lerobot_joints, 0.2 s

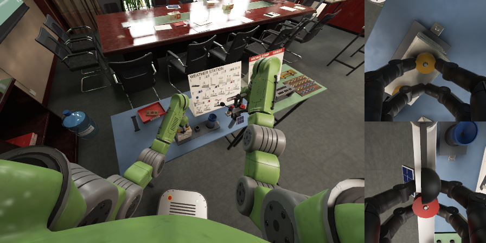R joints 10 20 72 20 120 147 80, 596 -287 273, -1 0 -100, 86 51 -1, 16, tips 18 -15 145, 18 17 145, -18 17 145, -18 -16 145. L joints -17 7 36 67 124 143 25, 521 61 115, -1 0 -100, 44 90 -1, 19, tips 18 17 147, 18 -18 146, -18 -6 142, -18 6 142. Torso joints 756. Base. Camera 107 6 812, 56 6 -83, 10 -99 0
{"right_j1.pos": 9.8, "right_j2.pos": 20.1, "right_j3.pos": 71.5, "right_j4.pos": 20.5, "right_j5.pos": 120.4, "right_j6.pos": 147.1, "right_j7.pos": 80.3, "right_grip.pos": 13, "right_thumb_x.pos": 18.2, "right_thumb_y.pos": -15.4, "right_thumb_z.pos": 145.3, "right_index_x.pos": 18.4, "right_index_y.pos": 17.0, "right_index_z.pos": 145.1, "right_middle_x.pos": -18.4, "right_middle_y.pos": 16.8, "right_middle_z.pos": 145.2, "right_ring_x.pos": -18.4, "right_ring_y.pos": -15.6, "right_ring_z.pos": 145.1, "left_j1.pos": -17.2, "left_j2.pos": 6.7, "left_j3.pos": 36.3, "left_j4.pos": 67.2, "left_j5.pos": 124.2, "left_j6.pos": 142.8, "left_j7.pos": 25.2, "left_grip.pos": 15, "left_thumb_x.pos": 18.2, "left_thumb_y.pos": 17.3, "left_thumb_z.pos": 146.6, "left_index_x.pos": 18.4, "left_index_y.pos": -17.8, "left_index_z.pos": 146.5, "left_middle_x.pos": -18.4, "left_middle_y.pos": -5.6, "left_middle_z.pos": 141.8, "left_ring_x.pos": -18.4, "left_ring_y.pos": 5.8, "left_ring_z.pos": 141.8, "t1.pos": 756.5, "forward.pos": 0.0, "left.pos": 0.0, "turn_left.pos": 0.0}

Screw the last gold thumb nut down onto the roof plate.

{"right_j1.pos": 9.8, "right_j2.pos": 20.0, "right_j3.pos": 71.8, "right_j4.pos": 20.3, "right_j5.pos": 120.2, "right_j6.pos": 147.3, "right_j7.pos": 80.1, "right_grip.pos": 1, "right_thumb_x.pos": 18.1, "right_thumb_y.pos": 21.8, "right_thumb_z.pos": 120.3, "right_index_x.pos": 17.4, "right_index_y.pos": -36.0, "right_index_z.pos": 98.2, "right_middle_x.pos": -19.4, "right_middle_y.pos": -35.2, "right_middle_z.pos": 103.2, "right_ring_x.pos": -19.4, "right_ring_y.pos": 35.3, "right_ring_z.pos": 100.1, "left_j1.pos": -18.5, "left_j2.pos": 3.2, "left_j3.pos": 41.6, "left_j4.pos": 64.7, "left_j5.pos": 125.5, "left_j6.pos": 140.6, "left_j7.pos": -2.7, "left_grip.pos": 4, "left_thumb_x.pos": 18.2, "left_thumb_y.pos": 0.3, "left_thumb_z.pos": 139.5, "left_index_x.pos": 18.4, "left_index_y.pos": 5.5, "left_index_z.pos": 136.5, "left_middle_x.pos": -18.4, "left_middle_y.pos": 3.9, "left_middle_z.pos": 137.2, "left_ring_x.pos": -18.4, "left_ring_y.pos": -3.8, "left_ring_z.pos": 137.2, "t1.pos": 756.6, "forward.pos": -0.1, "left.pos": 0.0, "turn_left.pos": 0.0}
